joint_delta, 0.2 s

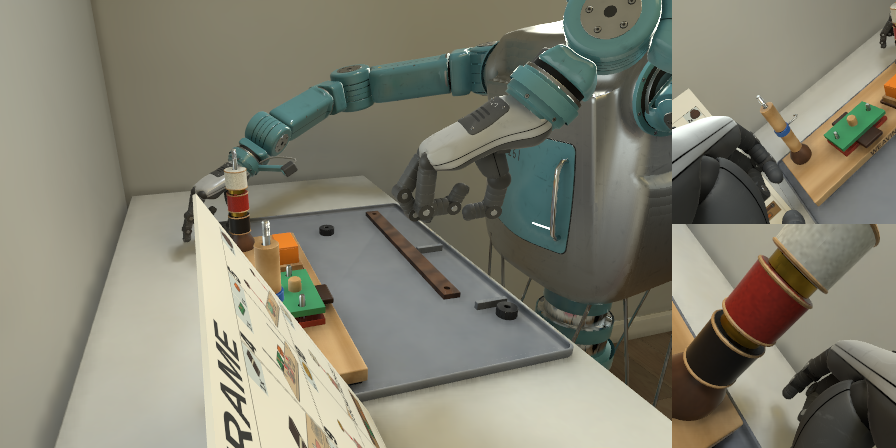R joints 93 37 -95 77 58 -31 34, 704 -164 37, 23 10 -97, 88 40 25, 43, tips 15 8 124, 15 90 125, 6 44 74. L joints 144 79 -118 128 86 -61 46, 469 280 197, -3 -19 -98, -99 15 0, 17, tips 17 -24 106, 17 -70 107, 6 -44 74. Torso joints 210. Base. Camera 708 698 384, -26 -89 -37, -96 28 -1

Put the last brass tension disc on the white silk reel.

R488534507553460491533507t501494500i500501500m500500499 L500499500500500500500501i500499501m500500500 B500500500
